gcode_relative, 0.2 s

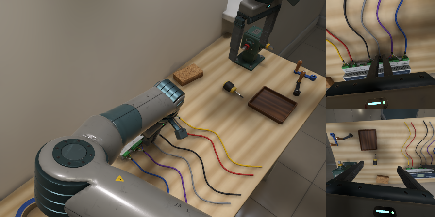R 632 -198 252, 0 0 -100, 0 100 0, 128. L 659 165 35, 27 5 -96, -19 98 0, 15. Camera 204 455 797, 53 -40 -75, -59 -80 1

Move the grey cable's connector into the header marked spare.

T1 G91 G1 X0.4 Y0.0 Z-0.2
T2 G91 G1 X-4.9 Y-1.4 Z0.8 A0.0 B0.0 C0.0 S0.0
